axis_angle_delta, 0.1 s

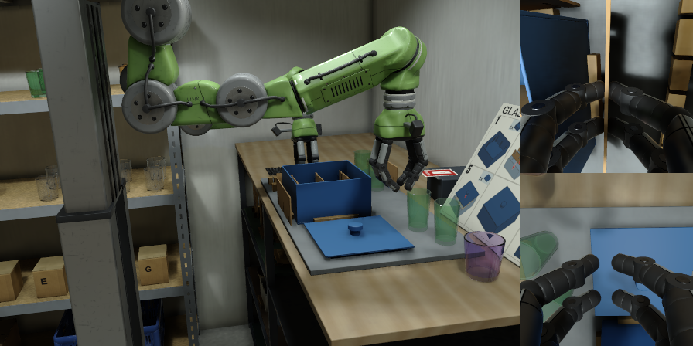R 524 -262 154, 0 0 -100, -100 -3 0, 10, tips 18 -13 147, 18 13 146, -18 12 146, -18 -13 147. L 429 138 74, -1 -31 -95, 4 95 -31, 0, tips 18 6 146, 18 -7 146, -18 -7 146, -18 7 146. Base. Camera 134 -1187 452, 12 96 -26, 99 -14 -5

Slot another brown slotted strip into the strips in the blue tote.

right position: 0.0 0.0 0.0; gripper: 1.0; thumb: 0.0 0.0 0.0; index: 0.0 0.0 0.0; middle: 0.0 0.0 0.0; ring: 0.0 0.0 0.0
left position: 0.0 0.0 1.7; rotation: 0.99 0.10 0.04 0.2; thumb: 0.0 -1.5 -0.8; index: 0.0 2.2 -1.2; middle: 0.0 2.1 -1.2; ring: 0.0 -2.1 -1.1
base: 0.0 0.0 0.0
